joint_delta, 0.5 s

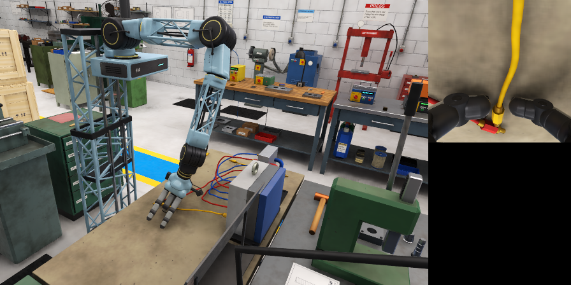R joints 7 83 -23 101 -138 -23 -149, 442 -275 5, -35 -5 -93, 4 -100 4, 20, tips 0 -22 157, 30 125 156, 0 21 160, -30 125 157. Torso joints 878. Base. Camera 925 -1160 746, -29 87 -40, 94 34 5

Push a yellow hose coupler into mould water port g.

R502502501499500502499486t500506501i500499501m500491500r500500500 B500500500
